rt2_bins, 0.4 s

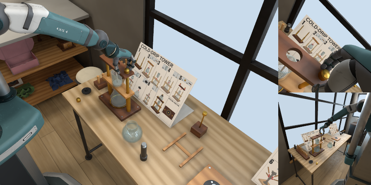R 238 586 313, 0 0 -100, 32 95 0, 42, tips 15 19 125, 21 74 126, 5 78 126. Base. Camera 780 -75 993, -41 59 -70, 82 57 0

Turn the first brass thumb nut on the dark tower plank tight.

0 143 131 128 129 128 122 152 128 128 128 128 128 128 128 127 128 128 128 128
